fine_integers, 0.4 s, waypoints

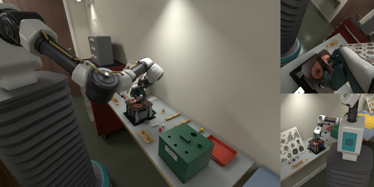R 365 -411 939, 2 4 -100, 18 98 5, 14, tips 17 27 106, 17 67 108, 6 44 74, -10 40 66, -22 40 58. Base. Camera -242 -775 1333, 78 45 -44, 48 -87 -3
36503,-41095,93861,2803,31117,721,1361,1726,2665,10649,1747,6685,10785,613,4365,7373,-1019,3996,6585,-2153,3999,5803,0,0,0

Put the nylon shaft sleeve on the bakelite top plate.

36383,-40968,93962,2796,31111,723,1353,1705,2732,10652,1745,6679,10778,613,4383,7361,-1021,3986,6635,-2158,3948,5911,1065,-1423,-635
